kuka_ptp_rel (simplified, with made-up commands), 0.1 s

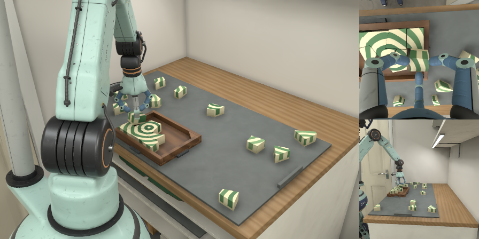R joints -41 29 110 -4 37 -14, 352 314 955, 0 2 -100, 54 84 2, 38, tips 0 -29 134, 25 16 134, -19 11 130. Torso joints 313. Base. Camera -275 -591 1592, 58 63 -52, 73 -69 -3

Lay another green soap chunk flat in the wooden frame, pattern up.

PTP_REL {A1 0.02, A2 0.21, A3 -0.24, A4 0.01, A5 0.04, A6 -0.03}
GRIP(23.0)
SET_index({index_x -1.0, index_y 0.0, index_z -0.1})
